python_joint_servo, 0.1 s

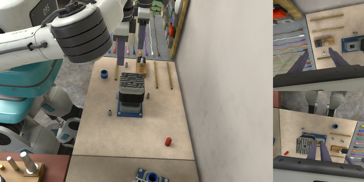R joints 113 14 -96 100 -68 86 -97, 383 0 183, 0 0 -100, -1 100 0, 15. L joints 123 42 -122 102 -68 77 -129, 460 220 139, 0 0 -100, 0 -100 0, 86. Torso joints 278. Base. Camera 417 -621 644, 4 71 -70, 100 2 8
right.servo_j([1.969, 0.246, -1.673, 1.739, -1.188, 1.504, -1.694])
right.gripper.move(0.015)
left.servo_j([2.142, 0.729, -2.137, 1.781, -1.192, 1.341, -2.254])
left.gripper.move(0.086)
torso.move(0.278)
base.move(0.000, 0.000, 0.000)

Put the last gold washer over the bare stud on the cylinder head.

right.servo_j([1.962, 0.275, -1.685, 1.617, -1.198, 1.551, -1.836])
right.gripper.move(0.007)
left.servo_j([2.143, 0.728, -2.137, 1.780, -1.191, 1.343, -2.255])
